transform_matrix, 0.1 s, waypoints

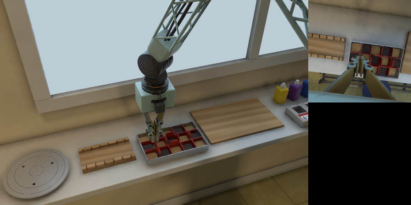R 664 382 79, 7 0 -100, -1 -100 0, 2. Camera -145 655 873, 76 -26 -60, -33 -94 -1
matrix: 0.998 -0.011 0.070 0.664 -0.011 -1.000 0.002 0.382 0.070 -0.003 -0.998 0.079; gripper: 0.002

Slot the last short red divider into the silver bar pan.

matrix: 0.998 -0.011 0.066 0.663 -0.012 -1.000 0.003 0.381 0.066 -0.004 -0.998 0.075; gripper: 0.000
